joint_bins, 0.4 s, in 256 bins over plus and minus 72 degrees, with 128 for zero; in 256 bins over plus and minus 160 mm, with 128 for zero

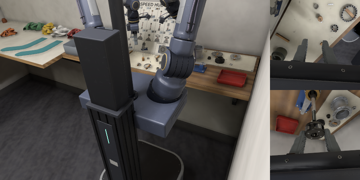R joints -34 24 3 106 -49 75 -63, 424 -124 1051, 26 -43 -87, 86 52 0, 40. L joints 4 16 15 115 -29 57 -29, 385 197 977, 0 0 -100, -84 -54 0, 31. Torso joints 517. Base. Camera -661 -476 1501, 67 46 -58, 51 -86 -9

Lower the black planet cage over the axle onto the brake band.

129 128 128 133 125 121 128 1 128 128 128 128 128 128 128 72 128 128 128 128
